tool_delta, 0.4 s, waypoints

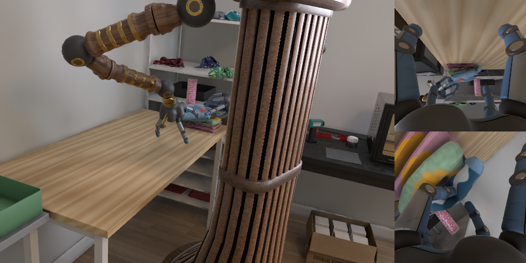R 127 521 2009, -85 47 24, -45 -88 13, 36, tips 0 -27 179, 141 0 162, 0 29 179, -146 0 157. L -50 528 1660, 22 77 60, -86 44 -25, 195, tips 0 110 179, 110 0 179, 0 -110 179, -110 0 179. Base. Camera 1427, 3 32 95, 100 -9 0

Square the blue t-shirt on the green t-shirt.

R500496498499500500484t500509500i505500495m500491500 L500501500t500501500i500500500m500500500r500500500 B500500500
